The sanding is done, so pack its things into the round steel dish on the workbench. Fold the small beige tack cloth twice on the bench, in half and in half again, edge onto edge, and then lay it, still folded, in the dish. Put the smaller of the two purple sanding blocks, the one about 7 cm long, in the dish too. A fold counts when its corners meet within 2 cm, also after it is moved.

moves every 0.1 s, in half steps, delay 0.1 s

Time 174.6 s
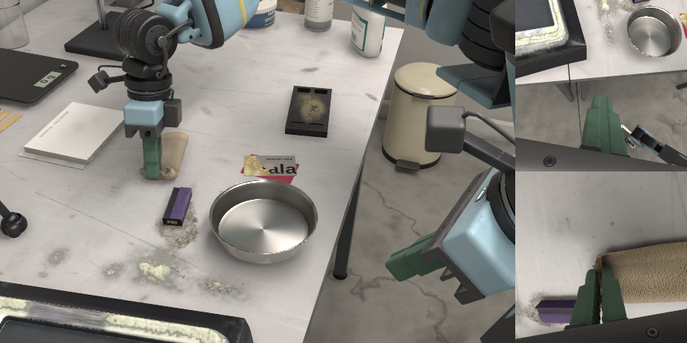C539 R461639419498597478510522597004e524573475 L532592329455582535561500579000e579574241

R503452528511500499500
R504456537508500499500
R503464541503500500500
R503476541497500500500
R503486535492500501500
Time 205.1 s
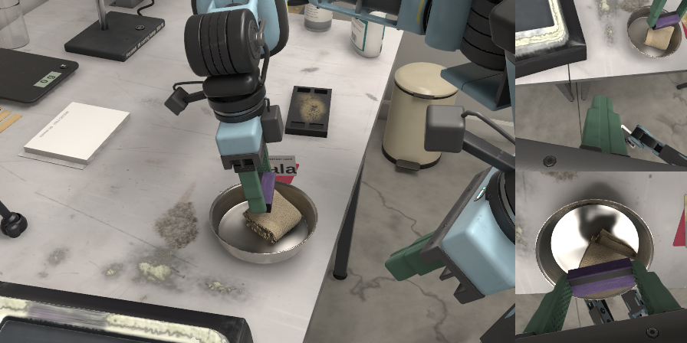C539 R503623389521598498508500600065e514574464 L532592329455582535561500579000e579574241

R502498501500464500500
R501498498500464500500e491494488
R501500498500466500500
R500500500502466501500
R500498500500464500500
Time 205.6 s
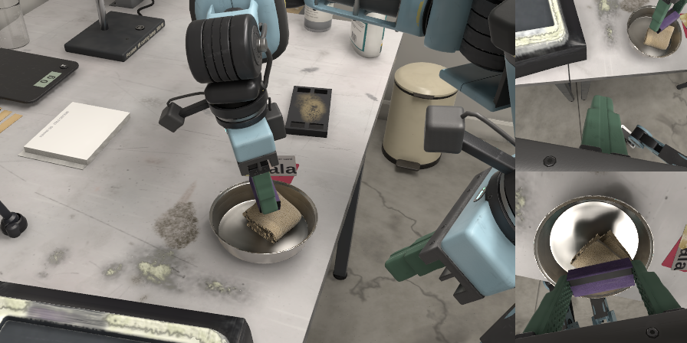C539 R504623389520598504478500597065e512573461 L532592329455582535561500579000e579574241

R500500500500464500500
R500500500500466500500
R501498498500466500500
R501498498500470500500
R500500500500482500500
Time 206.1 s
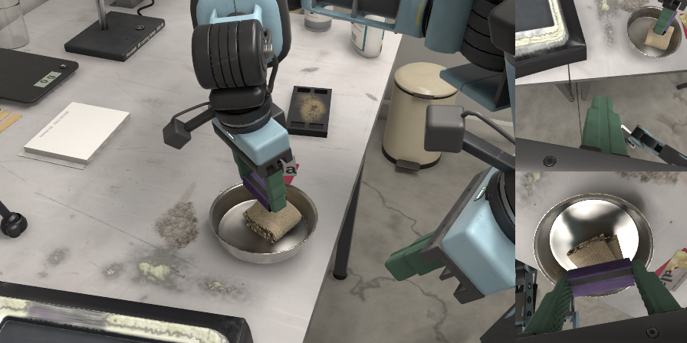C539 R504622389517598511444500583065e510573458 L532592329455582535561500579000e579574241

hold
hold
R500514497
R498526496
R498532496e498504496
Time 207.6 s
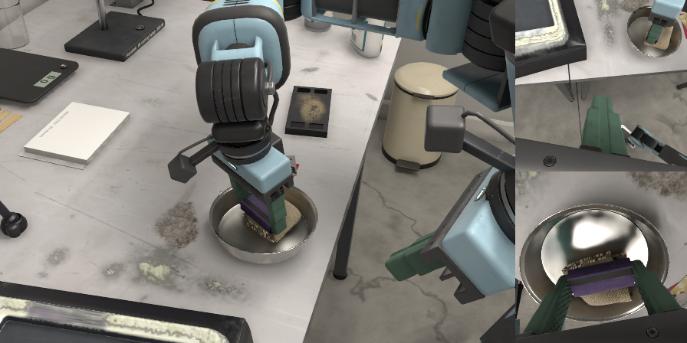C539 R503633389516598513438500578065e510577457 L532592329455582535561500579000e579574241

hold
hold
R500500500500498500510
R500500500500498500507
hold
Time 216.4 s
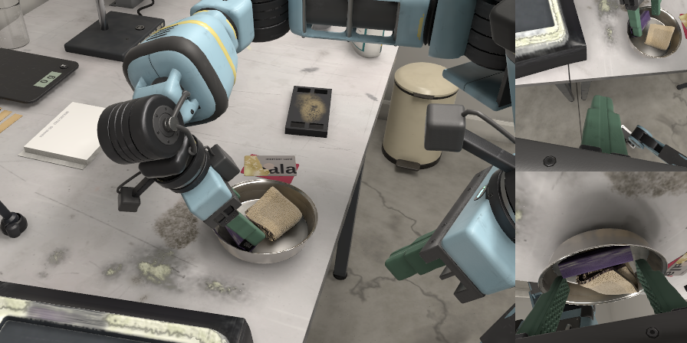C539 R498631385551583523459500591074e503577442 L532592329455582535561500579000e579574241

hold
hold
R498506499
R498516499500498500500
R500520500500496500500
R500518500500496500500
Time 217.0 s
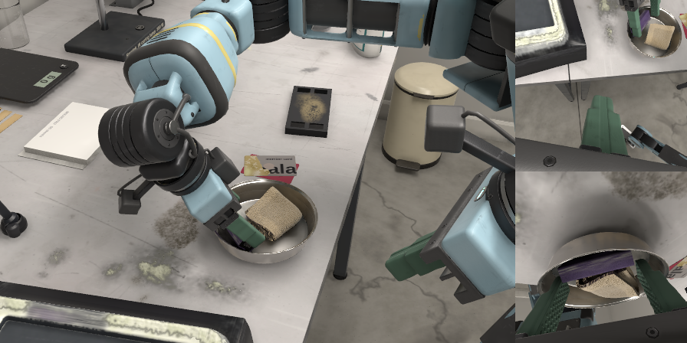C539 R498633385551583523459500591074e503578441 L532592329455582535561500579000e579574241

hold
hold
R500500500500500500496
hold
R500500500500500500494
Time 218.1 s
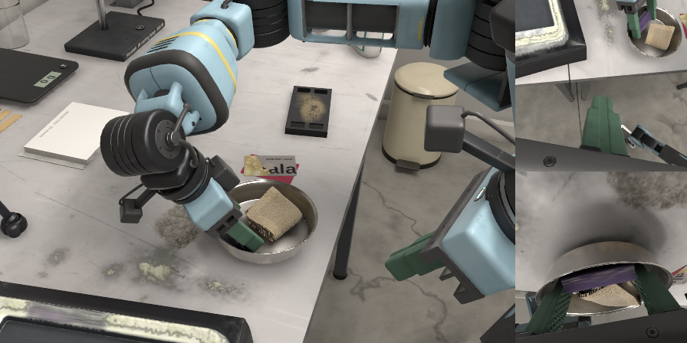C539 R498635385551583524457500590065e502579441 L532592329455582535561500579000e579574241

R502486501500500500504
R503474502
R500460500e499468502
R495450496e498450496
R494450495e499452494
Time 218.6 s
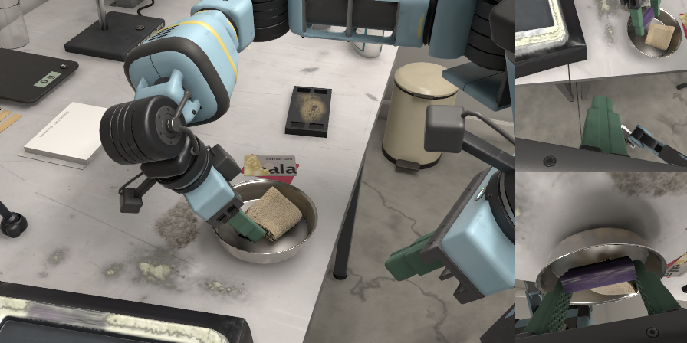C539 R498630385551583524457500590065e503575441 L532592330455582535561500579000e579574241

R494460498e499470494
R497480500e500488497
hold
hold
hold
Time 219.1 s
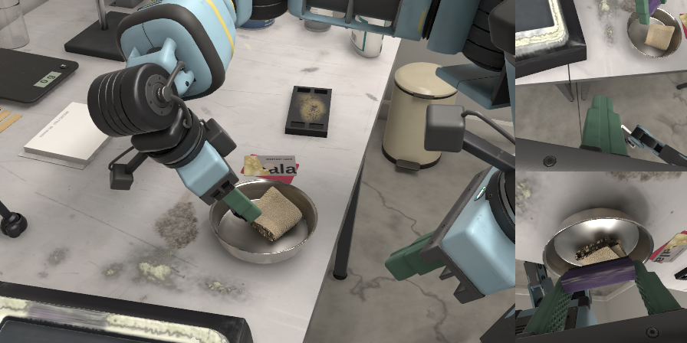C539 R497622385551583524457500590065e502568441 L532592330455582535561500579000e579574241

R501500498505510507500
R503500500510522513500
R503500502513526516500
R503502502513526516500
R504502501513528516500
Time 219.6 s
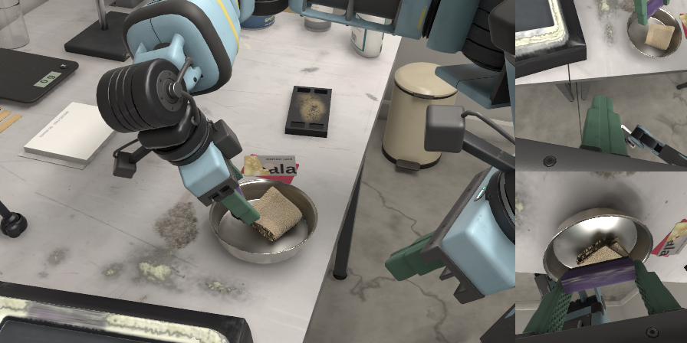C539 R498622385547585523472490595065e503567442 L532592330455582535561500579000e579574241

R504500501513528516500
R503500502513526516500
R503500502513526516500
R503500502513528516500
R506500502513528516500
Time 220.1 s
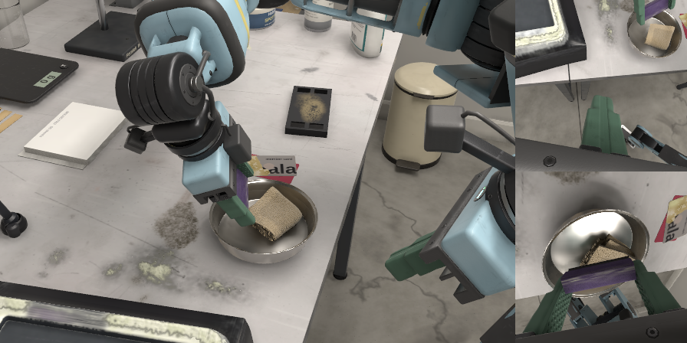C539 R499622385540589523500475597065e504565444 L532592329455582535561500579000e579574241

R505500504513528516500
R503500502513526516500e502482501
R503500502513526516500
R504500501515528517500
R505500504513528516500
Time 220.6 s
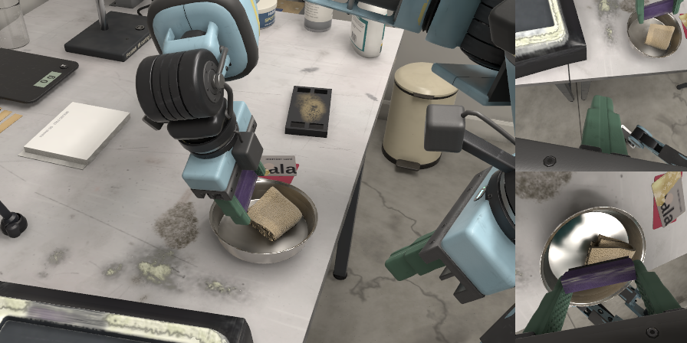C539 R500622386532591525530465589065e505562445 L532592329455582535561500579000e579574241

R505500504513526516500
R503500502513528516500
R503500502513528516500
R503500502513526516500
R505502504513526516500
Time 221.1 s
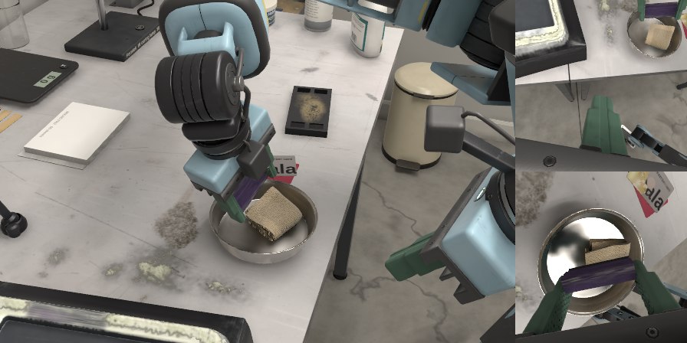C539 R501622387526592529557461572065e505560445 L532592329455582535561500579000e579574241

R505512504512524514500
R503522502510520510500
R502530501505510507500
R500530500
R500520500500500500500
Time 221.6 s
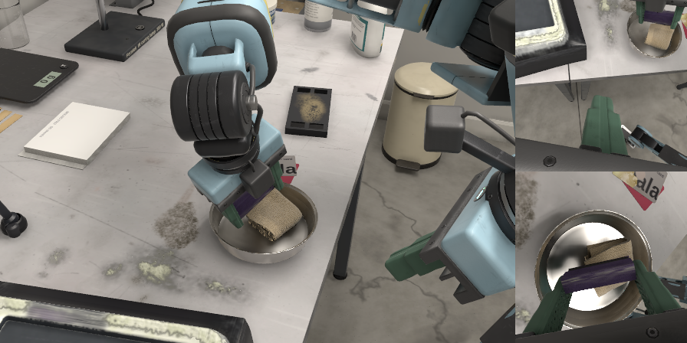C539 R502627388522592533572462558065e504561443 L532592329455582535561500579000e579574241

hold
hold
hold
R500506500
R501514498
R503516500
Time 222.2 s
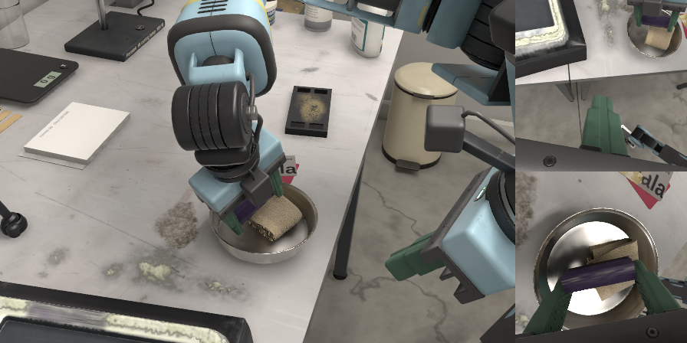C539 R502630387522592533572462558065e504562443 L532592329455582535561500579000e579574241

R500514500
R500512500
R500510500500500500510
hold
R500502500500500500503
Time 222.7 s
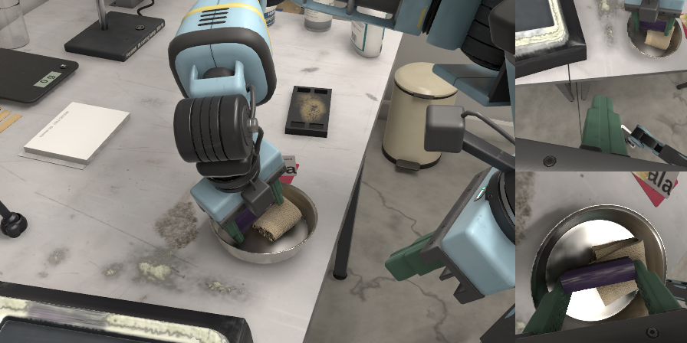C539 R502634387522592533572462558072e504564442 L532592329455582535561500579000e579574241

hold
hold
hold
R500500500500500500504
hold
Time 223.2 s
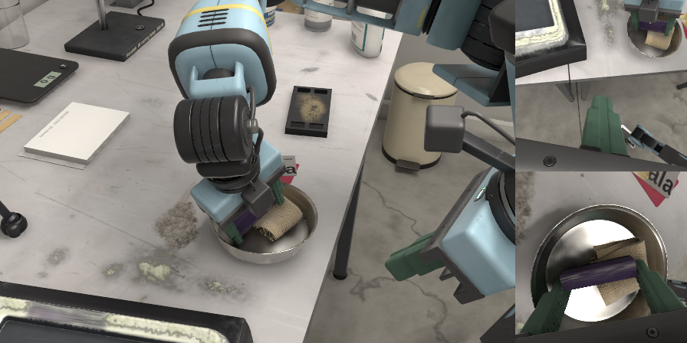C539 R502634387522592533572462558069e503564442 L532592329455582535561500579000e579574241

hold
R500500500
hold
hold
R497490498500500500504
R494480495500500500509
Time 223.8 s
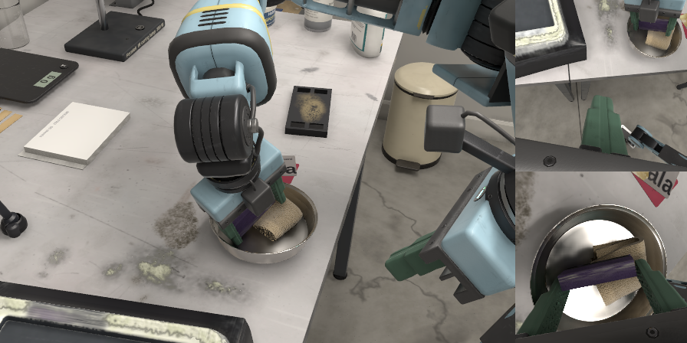C539 R502633387522592533572462558073e504564442 L532592329455582535561500579000e579574241

R489470491
R485464490498500499503e503478492
R480458500492500494500
R479458511484500488500
R479464517483500486500
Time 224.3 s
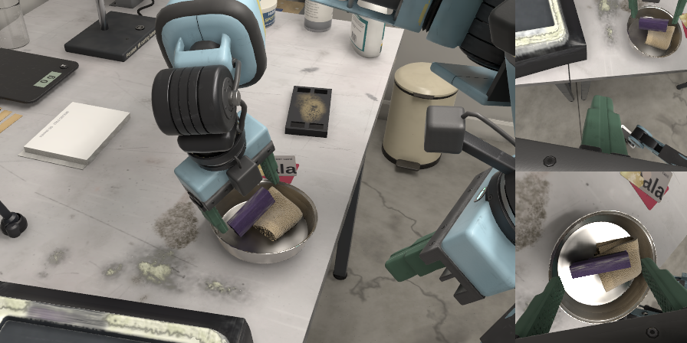C539 R498624386525592529571462560085e504560442 L532592329455582535561500579000e579574241

R484474518484500488500
R491486508
R498496503
hold
hold
R504510498493508492497
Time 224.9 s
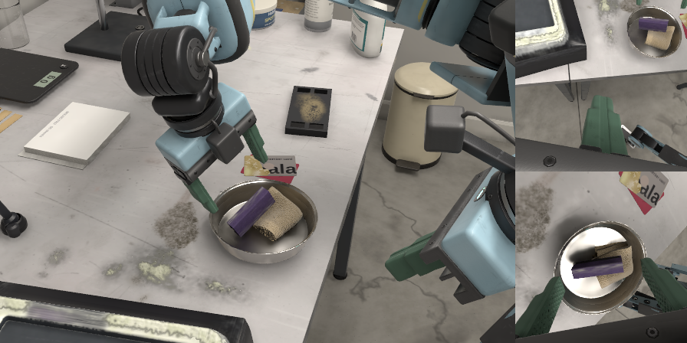C539 R495619389532593521568463563085e507560449 L532592329455582535561500579000e579574241

R508520496485514483493
R508526496482518481500
R509526495481518480496
R509524495481516480500
R507520495485516483500
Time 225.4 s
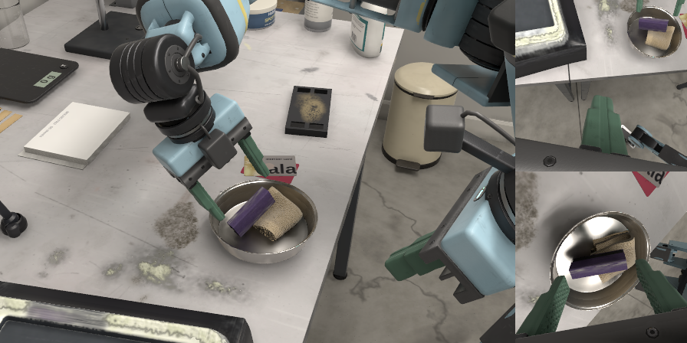C539 R497624388546589505570461560074e508565453 L532592329455582535561500579000e579574241

R504512498492510491500
hold
R501500498
R501500498500500500500
hold
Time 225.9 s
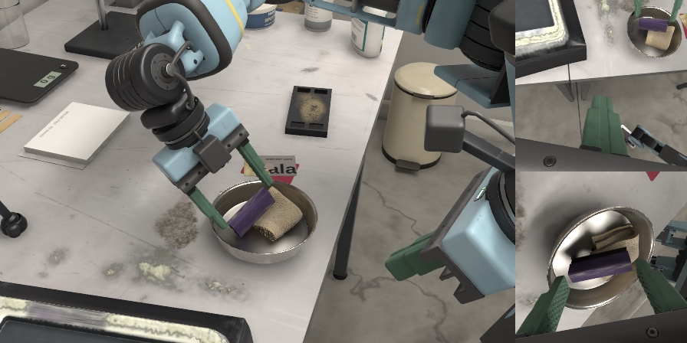C539 R498627388553585495571460557074e509568455 L532592329455582535561500579000e579574241

R505506497
R511512496500500500497
R512514497
R510514497
hold
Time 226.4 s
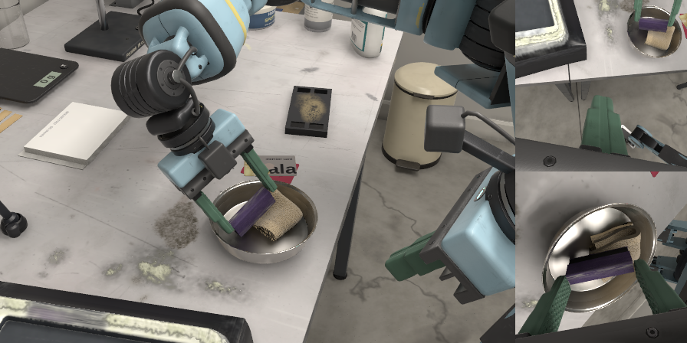C539 R500629387553585495571459557071e509569455 L532592329455582535561500579000e579574241

hold
R500500500500500500495
hold
R500500500500500500490
hold
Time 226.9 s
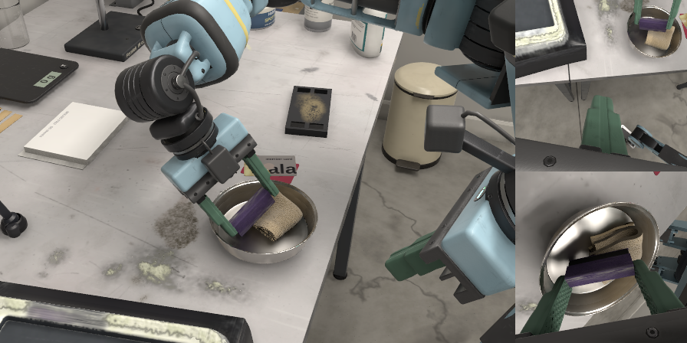C539 R500630387553585495571460557068e509569455 L532592329455582535561500579000e579574241

hold
R500498500
R500496500
R500488500502498501500
R502480501505496504500
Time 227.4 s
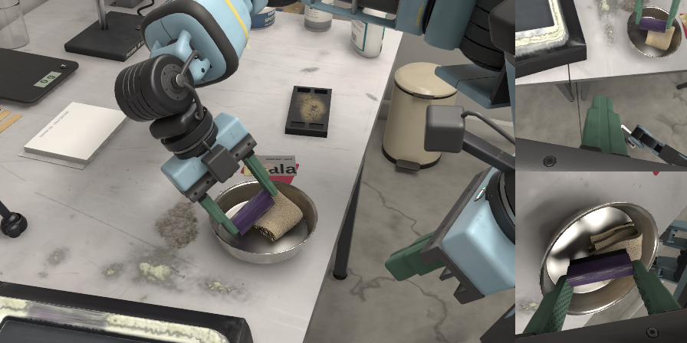C539 R500629387553585495571459557065e509569455 L532592329455582535561500579000e579574241

R500484500511492511500
R500494500518488519500
R500500500521486522500e490476477
R499500502523486523500
R499500502523486523500
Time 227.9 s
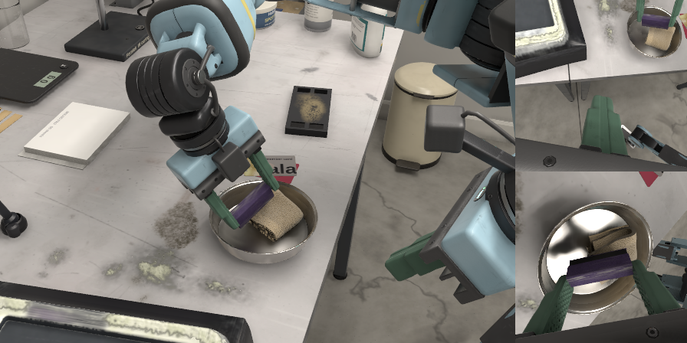C539 R501627387541591509571461558065e507565452 L532592329455582535561500579000e579574241

R500500500523486523500
R500500500523484523500
R499498502523484523500
R499500502521486522500
R499502502520488523500
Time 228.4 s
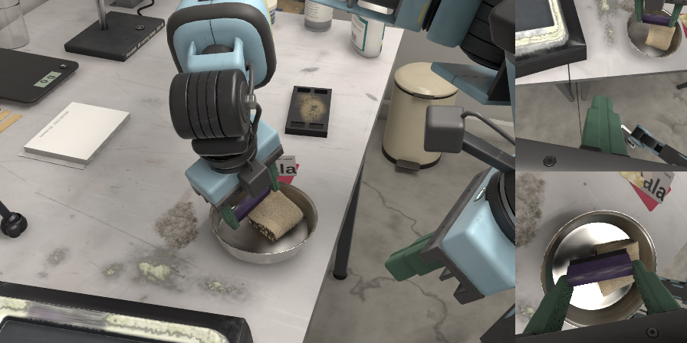C539 R500627387518592534571464560065e504560443 L532592329455582535561500579000e579574241

R499504502521488525500e491484457
R500504500523486523500
R500504500523486523500
R500504503523488523500
R500504503521488525500e495488445
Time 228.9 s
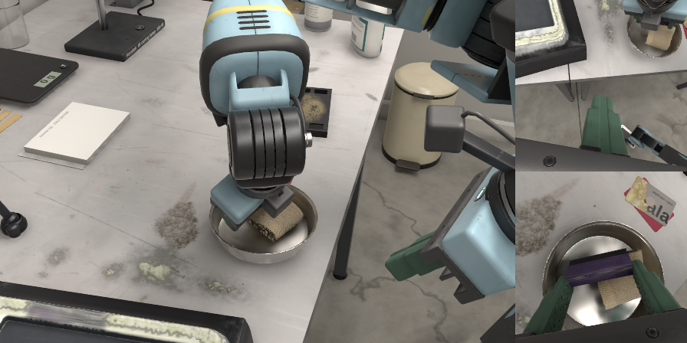C539 R500628387492584553571468562065e502557431 L532592329455582535561500579000e579574241

R500504500521488525500e497480439
R501502498521488522500e501476434
R500500500518490519500
R500500500511494511500
R500500500
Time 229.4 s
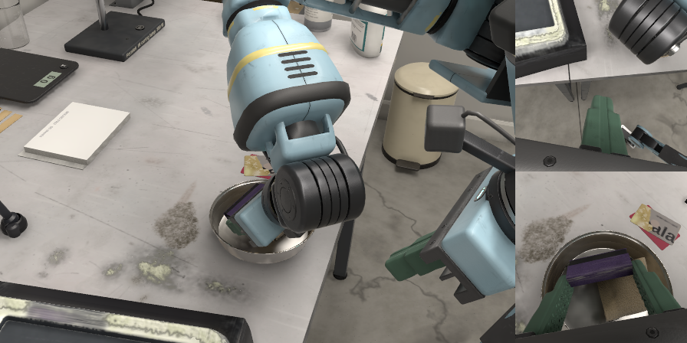C539 R500629387469568566571471564065e501553416 L532592329455582535561500579000e579574241

hold
R500500500500500500500
R500502500
R501508498
R502516497
R501518498
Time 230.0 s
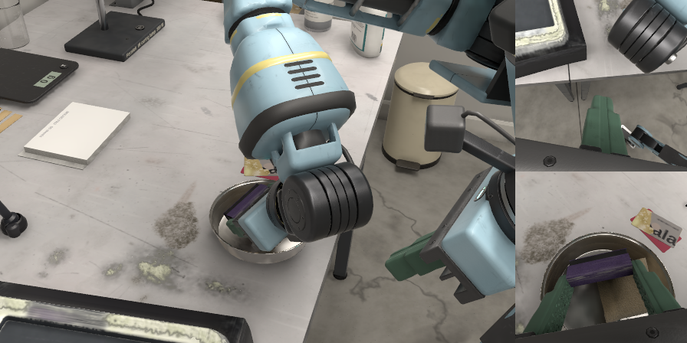C539 R501630387467566567571471564065e501553414 L532592329455582535561500579000e579574241

R500516500500500500510
hold
hold
R501502498
hold
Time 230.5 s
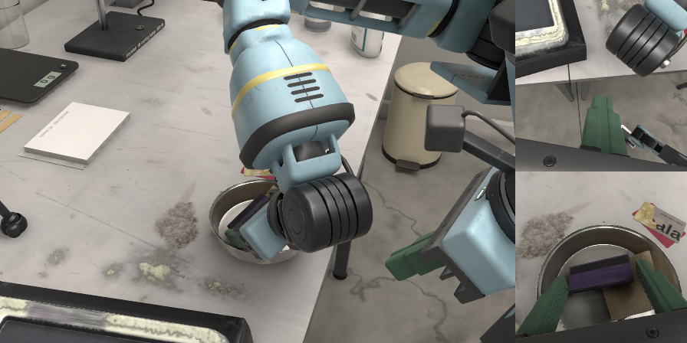C539 R501633387467566567571471564074e500555413 L532592330455582535561500579000e579574241

hold
R500502500
R500502500500500500494
hold
hold
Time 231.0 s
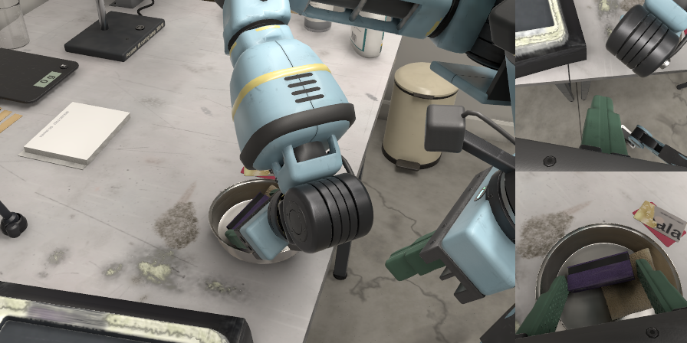C539 R501633387467566567572471564074e500555413 L532592330455582535561500579000e579574241

hold
hold
R500500500501500498503
hold
R500498500
hold
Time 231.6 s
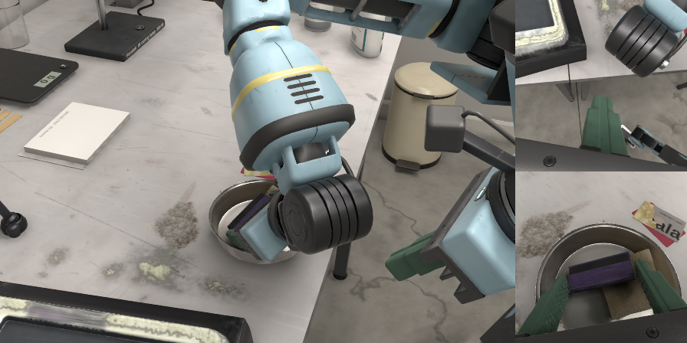C539 R501633387467566567571470564072e500555413 L532592329455582535561500579000e579574241

hold
hold
R501492496
R503484492500500500506
R506470489e507472495
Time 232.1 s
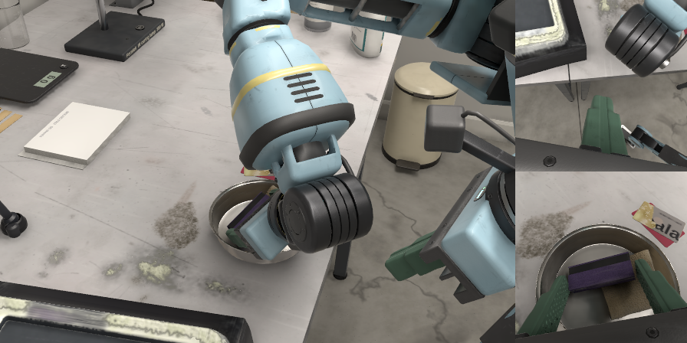C539 R501632387467566567571470564073e500555413 L532592330455582535561500579000e579574241

R505462491497502498504e510460503
R501470496487504490500e509468530
R498486503478508483500e505488558
R494496508475512480500e504496572
R493500509475512480500
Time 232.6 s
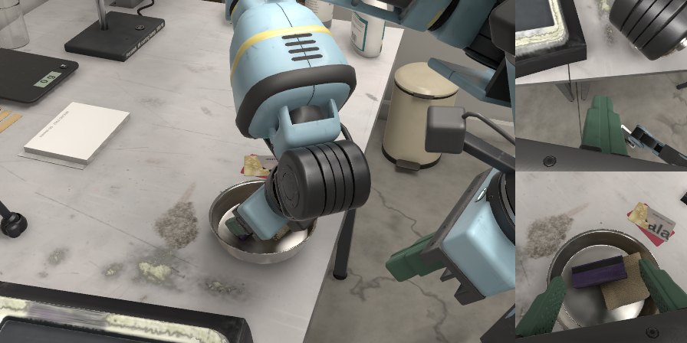C539 R502625385474574562571471564080e502548418 L532592329455582535561500579000e579574241

R494500508473510479500
R495500509473510479503
R495500509475510480500
R495500506475512480500
R495498506473512479500
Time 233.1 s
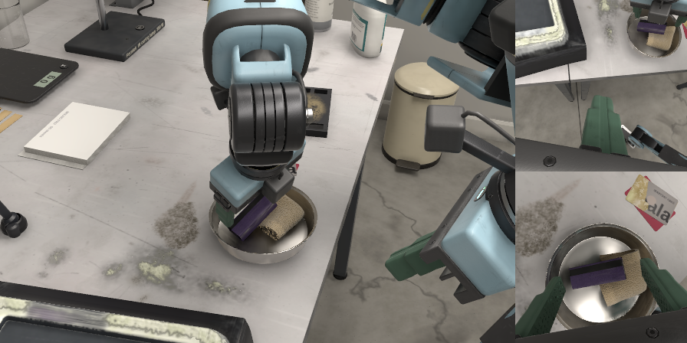C539 R500625388496590543572473564083e505551437 L532592330455582535561500579000e579574241

R494498508473510479500
R494498508473510479500
R495498506473512479503
R493496505475512480500
R492496507475510480500
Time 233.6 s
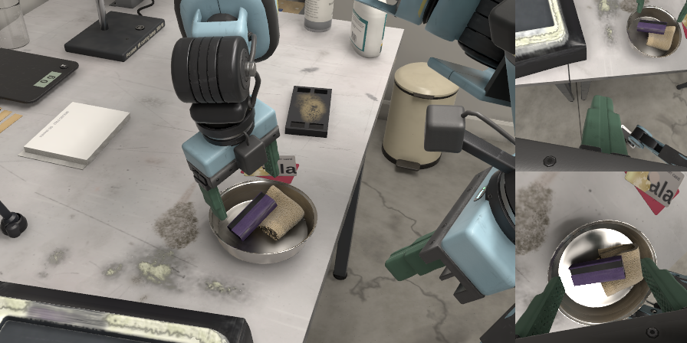C539 R498624390519597517574475563086e509557453 L532592329455582535561500579000e579574241

R493496505473510479500
R495494506473510479500
R495494506475510480500
R493494505480510484500
R495496503487506490500
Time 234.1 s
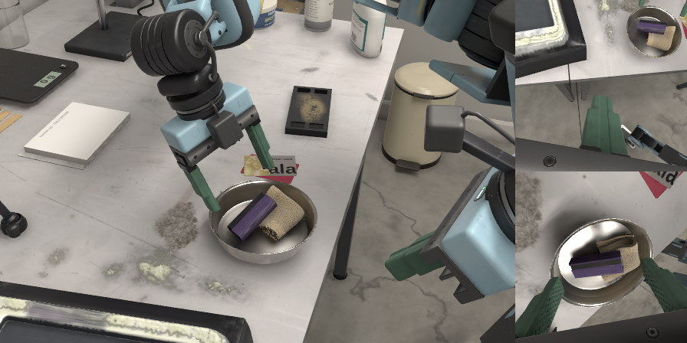C539 R496622391538592491575476562086e514563463 L532592329455582535561500579000e579574241

hold
hold
hold
R498490506502500504504
R496474515504498508509e509482507
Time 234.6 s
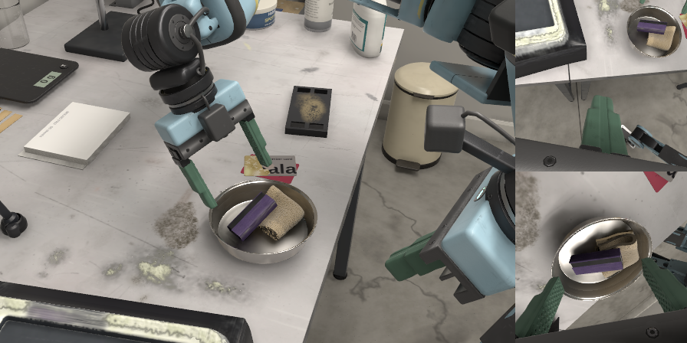C539 R496622392541590485575476561086e515565464 L532592329455582535561500579000e579574241

R493452522504498511500
R489436530506498515507
R486428537506496518500
R485424539508496519505
R486424537509498517500
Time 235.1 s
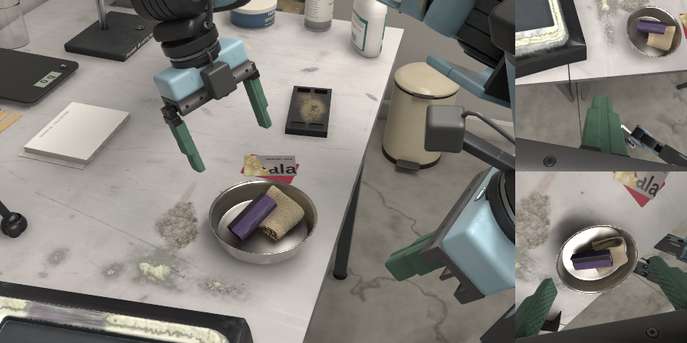C539 R494610398532594489577481561102e519560469 L532592329455582535561500579000e579574241

R488432534508498516500
R490448525506498512500
R494466518504498508500
R495484509
hold
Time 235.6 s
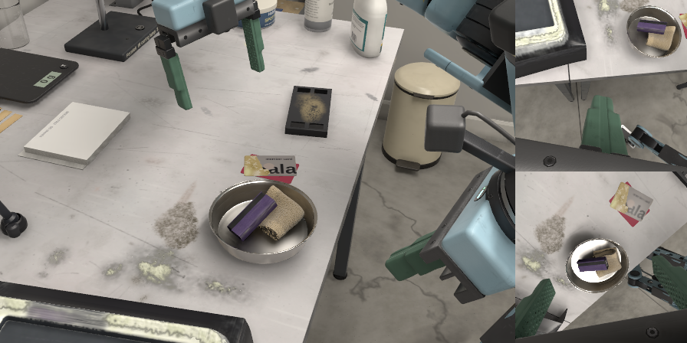C539 R491592407517598495577489562107e523557471 L532592330455582535561500579000e579574241

R500500500
hold
L500500500500500500522
L500498500
L500496500500500500540
L500494500500500500526
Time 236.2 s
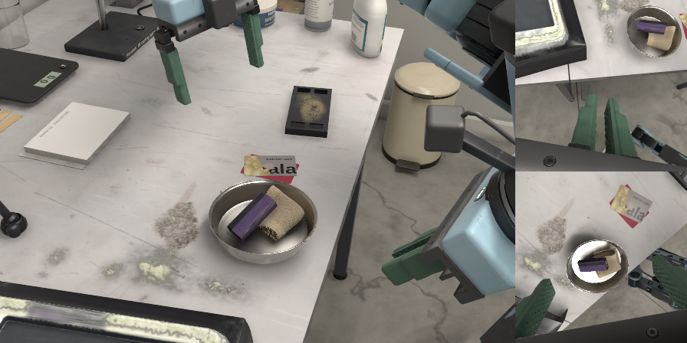C539 R490591407517598496577489563107e523557471 L532592329455582535561500579018e579574241

L500496500500500500534
L500496500
L500496500500500500530
L500494500
L500494500500500500530
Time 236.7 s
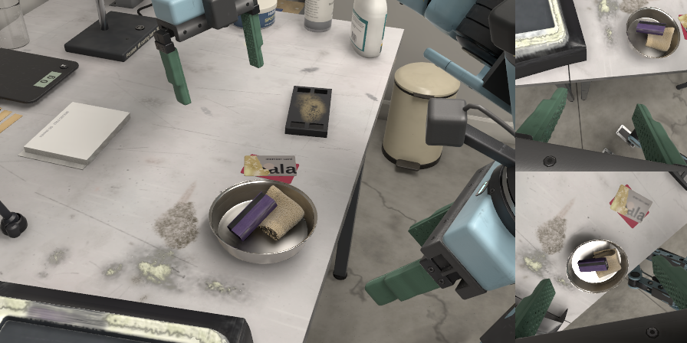C539 R490591407517598496577489563107e523557471 L532591329455582535561500579080e578573241

L500496500
L500496500
hold
hold
hold
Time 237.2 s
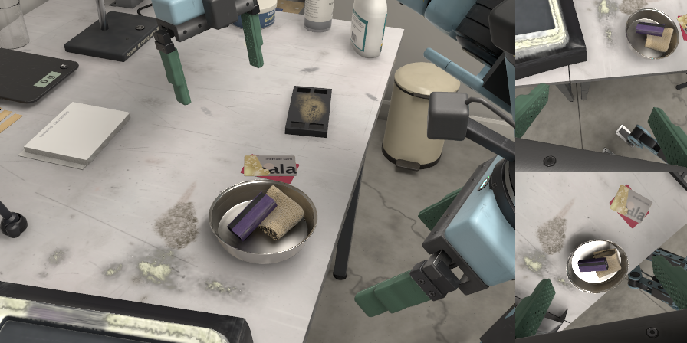C539 R490591407517598496577489563107e523557471 L532590329455582535561500579110e578572241

hold
hold
hold
hold
hold
